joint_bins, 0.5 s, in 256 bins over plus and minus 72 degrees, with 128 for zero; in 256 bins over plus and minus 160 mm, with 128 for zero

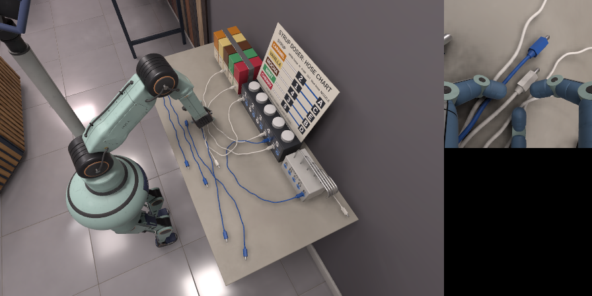R joints -9 45 114 -85 -36 84, 475 229 13, 18 64 -75, 93 13 34, 31, tips 0 -23 132, 21 12 133, -20 13 132. Torso joints 318. Base. Camera 246 -564 1086, 20 45 -87, 91 -40 -1

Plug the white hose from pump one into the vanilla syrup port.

121 130 123 130 131 134 58 128 128 128 128 128 128 127 127 128 128 128 128 128
